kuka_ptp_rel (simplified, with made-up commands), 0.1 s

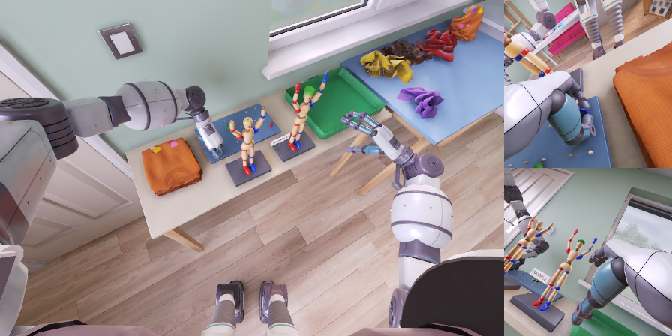R joints 9 20 21 88 116 -70 -89, 590 -353 895, 56 66 -50, 33 38 87, 119, tips 21 -14 152, 30 130 154, 6 130 154. L joints 75 34 -97 68 115 -73 -115, 611 168 732, 0 -1 -100, 75 66 -1, 3, tips 24 -38 133, 27 -68 135, 8 -54 93. Torso joints 548. Base. Camera 120 0 1509, 47 0 -88, 1 -100 0

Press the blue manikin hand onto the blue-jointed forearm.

L: GRIP(0.0)
L: SET_index({index_x 0.5, index_y 1.0, index_z -0.1})
L: SET_middle({middle_x 0.0, middle_y 0.5, middle_z -1.0})
